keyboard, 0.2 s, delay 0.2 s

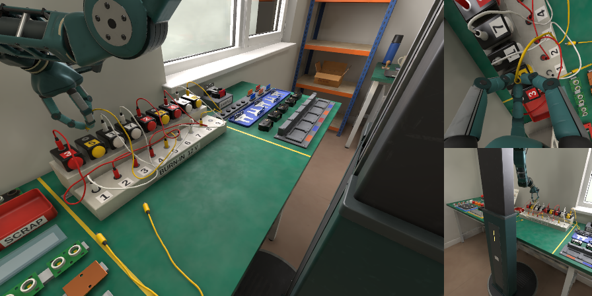R -354 259 476, 17 98 9, -3 10 -100, 11, tips 0 -14 152, 12 7 152, -11 6 152. Base. Camera 442, 1 58 82, 100 -2 0

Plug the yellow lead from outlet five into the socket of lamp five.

> f4 x11
